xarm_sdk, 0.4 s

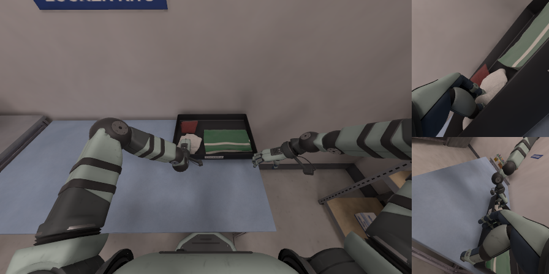R 416 -255 929, 0 0 -100, 17 99 0, 66, tips 12 0 104, 18 79 106, 3 79 105, -10 79 102. L 587 95 837, 47 1 -88, -88 0 -47, 3, tips 5 -25 104, 18 -39 104, 1 -42 107, -11 -39 103. Base. Head 0 50. Camera 132 -2 1467, 64 0 -77, 0 -100 0
right.set_servo_cartesian([416.5, -254.9, 928.6, -179.9, 0.2, 170.3])
right.set_gripper_position(698)
right.move_thumb(12.4, 0.1, 104.5)
right.move_index(17.9, 78.9, 105.7)
right.move_middle(3.1, 79.0, 105.2)
right.move_ring(-10.1, 78.6, 102.2)
left.set_servo_cartesian([586.6, 95.4, 836.5, -152.0, 0.3, -89.6])
left.set_gripper_position(31)
left.move_thumb(4.6, -25.0, 103.8)
left.move_index(17.8, -38.7, 104.3)
left.move_middle(1.1, -42.3, 106.7)
left.move_ring(-10.8, -39.3, 102.5)
base.move(0.0, 0.0, 0.0)
head.move(0.0, 50.0)

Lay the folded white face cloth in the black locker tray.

right.set_servo_cartesian([416.6, -254.9, 928.6, -179.9, 0.2, 170.3])
right.set_gripper_position(700)
right.move_thumb(12.8, -0.4, 104.5)
right.move_index(17.6, 79.5, 105.0)
right.move_middle(3.9, 79.3, 105.1)
left.set_servo_cartesian([585.2, 95.7, 833.0, -154.2, 0.4, -89.6])
left.set_gripper_position(0)
left.move_thumb(12.6, -35.0, 101.8)
left.move_index(17.8, -44.7, 105.3)
left.move_middle(2.1, -47.3, 105.7)
left.move_ring(-12.8, -54.3, 104.5)
base.move(0.1, 0.2, 0.0)
